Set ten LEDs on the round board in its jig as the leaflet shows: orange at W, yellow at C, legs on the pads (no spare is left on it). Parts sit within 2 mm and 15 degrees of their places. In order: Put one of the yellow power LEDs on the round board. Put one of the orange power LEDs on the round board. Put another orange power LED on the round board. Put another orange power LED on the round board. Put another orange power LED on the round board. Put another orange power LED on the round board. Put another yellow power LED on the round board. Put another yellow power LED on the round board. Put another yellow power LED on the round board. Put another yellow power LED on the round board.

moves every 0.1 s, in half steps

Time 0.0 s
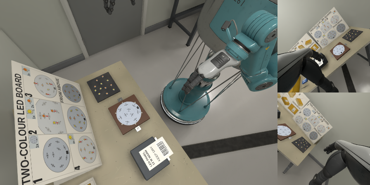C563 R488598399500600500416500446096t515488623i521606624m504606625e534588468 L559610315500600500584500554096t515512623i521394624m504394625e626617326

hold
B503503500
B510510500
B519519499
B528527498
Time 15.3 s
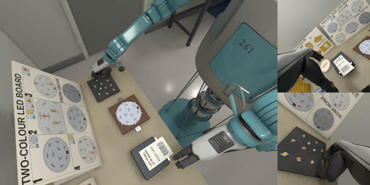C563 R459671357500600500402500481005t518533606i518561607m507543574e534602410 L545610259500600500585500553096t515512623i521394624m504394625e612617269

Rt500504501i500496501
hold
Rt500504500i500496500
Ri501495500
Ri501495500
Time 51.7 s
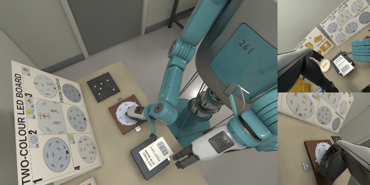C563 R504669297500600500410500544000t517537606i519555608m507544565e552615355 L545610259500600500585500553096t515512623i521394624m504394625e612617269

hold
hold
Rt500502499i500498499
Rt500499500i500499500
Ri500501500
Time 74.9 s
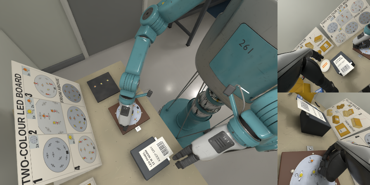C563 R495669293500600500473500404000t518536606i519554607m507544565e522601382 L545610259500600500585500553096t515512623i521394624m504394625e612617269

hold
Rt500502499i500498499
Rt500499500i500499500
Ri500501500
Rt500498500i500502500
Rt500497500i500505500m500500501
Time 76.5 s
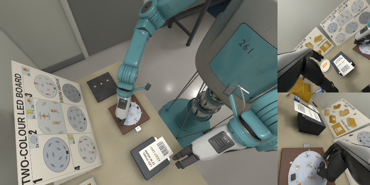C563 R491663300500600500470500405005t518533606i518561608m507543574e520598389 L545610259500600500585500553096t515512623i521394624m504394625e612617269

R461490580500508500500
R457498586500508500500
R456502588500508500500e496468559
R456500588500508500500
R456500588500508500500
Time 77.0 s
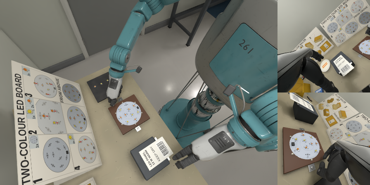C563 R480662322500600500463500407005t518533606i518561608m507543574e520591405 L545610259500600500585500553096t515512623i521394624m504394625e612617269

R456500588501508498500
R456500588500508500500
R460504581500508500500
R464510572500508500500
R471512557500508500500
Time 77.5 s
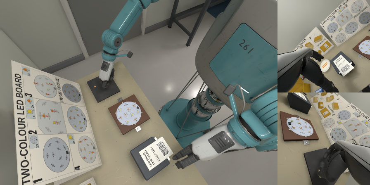C563 R469663344500600500456500410005t518533606i518561608m507543574e521584415 L545610259500600500585500553096t515512623i521394624m504394625e612617269

R476512544500506500500
R487512527500504500500
hold
R499502502
hold
R500500500
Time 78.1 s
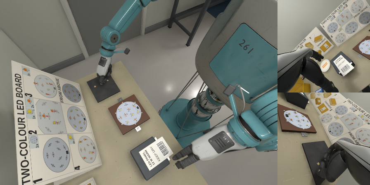C563 R466665350500600500453500412005t518533606i518561608m507543574e522584417 L545610259500600500585500553096t515512623i521394624m504394625e612617269

hold
R500508500
R500518500
R500522500
R500522500500502500500
R500520500
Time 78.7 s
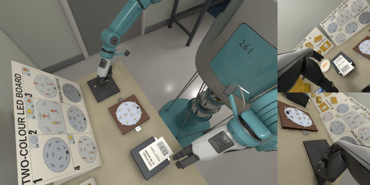C563 R466669350500600500453500412005t518533606i518561608m507543574e522586415 L545610259500600500585500553096t515512623i521394624m504394625e612617269

R500518500
R501512498
hold
hold
Rt500503500i500498501
Rt500505500i500496501
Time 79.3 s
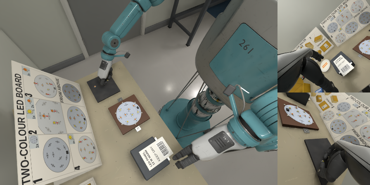C563 R466671350500600500452500412004t518533606i518560607m507543574e522588414 L545610259500600500585500553096t515512623i521394624m504394625e612617269

hold
R501502503i500495500
Ri501495500
Rt500501500i501495500
Rt500498499i500499499
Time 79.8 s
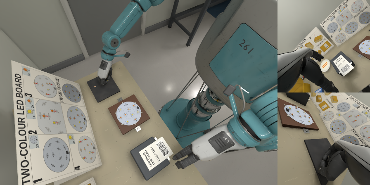C563 R466671350500600500452500412000t518537607i519555608m507543574e522588414 L545610259500600500585500553096t515512623i521394624m504394625e612617269

Rt500501498i500498498m500500498
Rt500502498m500500497
R500494500t501504498i501498499
R501484498500498500500m500500497
R508476488500494500500m500500497
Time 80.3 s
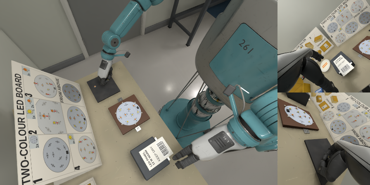C563 R466670350500600500453500412000t518536606i519555607m507543571e522587415 L545610259500600500585500553096t515512623i521394624m504394625e612617269

R517474473500488500500t500503499i500497499m500500497
R530474457500480500500m500500497
R539474447500474500500
R549478431500472500500m500500497
R557482422500472500500
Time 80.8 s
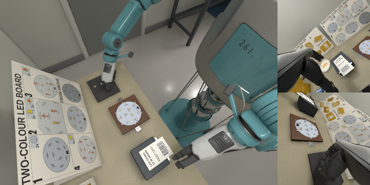C563 R475663339499600500470500405000t518536606i519554608m507543566e521586413 L545610259500600500585500553096t515512623i521394624m504394625e612617269

R560490417498472499500e487510465
R559498419501472498500i501496498m500501499
R552506426501472498500
R547512437500472500500
R536514454498478499500
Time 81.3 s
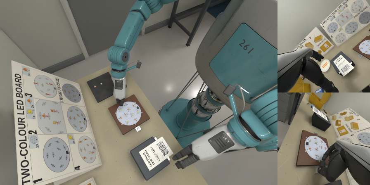C563 R489663319500600501495501400000t518536606i519554608m507544564e518591403 L545610259500600500585500553096t515512623i521394624m504394625e612617269

R523512467498484499500
R511508483500492500500
hold
R500500500500500500500
hold
hold
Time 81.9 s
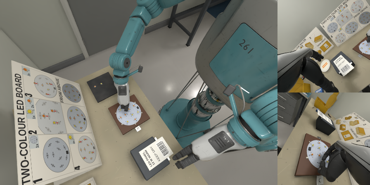C563 R493665314500600500503500400000t518536606i519554608m507544564e518592399 L545610259500600500585500553096t515512623i521394624m504394625e612617269

R500504500500506500500
R500506500500512500500
R500508500500514500500
R500508500500514500500
R500512500
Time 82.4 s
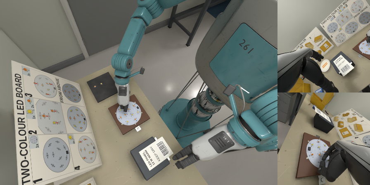C563 R492666314500600500494500400000t518536606i519554608m507544564e519593399 L545610259500600500585500553096t515512623i521394624m504394625e612617269

R500514500
R500512500
R500510500
hold
hold
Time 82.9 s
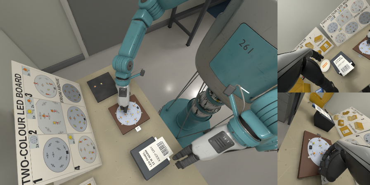C563 R492669314500600500493500400000t518536606i519554608m507544564e520594398 L545610259500600500585500553096t515512623i521394624m504394625e612617269

hold
hold
Rt501503499i500497499
Rt500501499i500499499
Rt500499500i500501500
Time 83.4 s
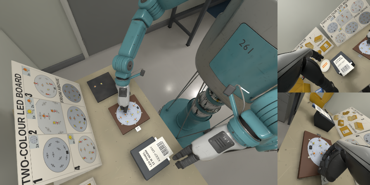C563 R493669314500600500493500400000t518536606i519554608m507544564e520594398 L545610259500600500585500553096t515512623i521394624m504394625e612617269

hold
Rt500498500i500502500
Rt500496500i499507500m500499503
Rt500498500
Rm500499505
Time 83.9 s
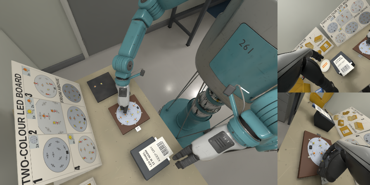C563 R492669314500600500493500400004t518533606i519560608m507543567e520594398 L545610259500600500585500553096t515512623i521394624m504394625e612617269

Rm499500506
R500494500
R500486500m500500504
R499478497
R500472496
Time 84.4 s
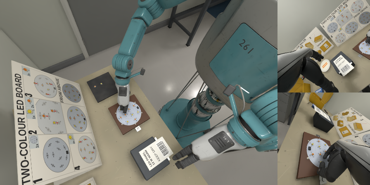C563 R492667314500600500493500400004t518533606i518562608m506543573e519593399 L545610259500600500585500553096t515512623i521394624m504394625e612617269

R500462493
R499450490m500501501
R500436486
R499426483
R498428485
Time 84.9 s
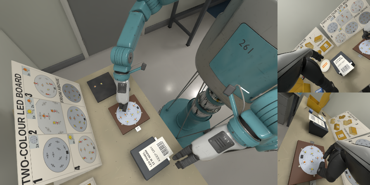C563 R492652311500600500493500400005t518533606i518562608m507544574e516589401 L545610259500600500585500553096t515512623i521394624m504394625e612617269

R497436486
R500450488
R501464491
R499480494
hold
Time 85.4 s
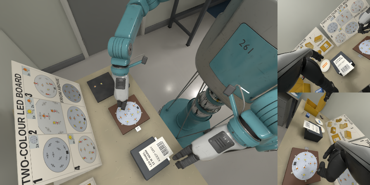C563 R492640308500600500493500400005t518533606i518562608m507544574e514585400 L545610259500600500585500553096t515512623i521394624m504394625e612617269

hold
R510490506t500498501i500502500
R522478514t500492502i499507500
R534466522t499487501i498512500
R542460527t498483502i498516502
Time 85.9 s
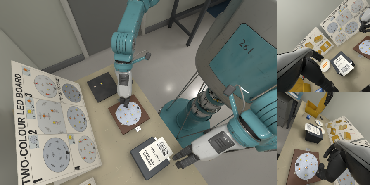C563 R496636311500600500493500400015t518526608i517568608m507544574e514584404 L545610259500600500585500553096t515512623i521394624m504394625e612617269

R546456529t497484508i498517510
R544454528t498485514i499518517
R535462523t501483515i499514514
R527474517t503481509i500516506
R515486510t500482502i500513500
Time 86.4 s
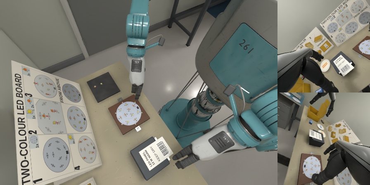C563 R506626317500600500492500400056t517499624i515595625m507544574e516578413 L545610259500600500585500553096t515512623i521394624m504394625e612617269

Ri501511498
hold
hold
Ri500502499
hold
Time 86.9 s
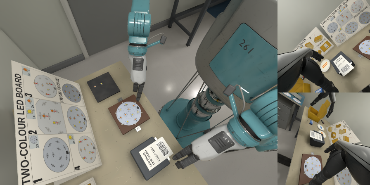C563 R507625318500600500493500400070t515488623i516602625m507544574e516578413 L545610259500600500585500553096t515512623i521394624m504394625e612617269

hold
hold
hold
hold
hold
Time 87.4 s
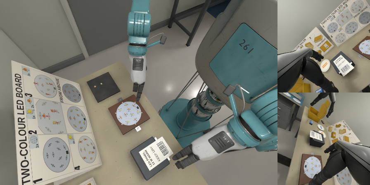C563 R507625318500600500493500400070t515488623i516601625m507544574e516578413 L545610259500600500585500553096t515512623i521394624m504394625e612617269

done
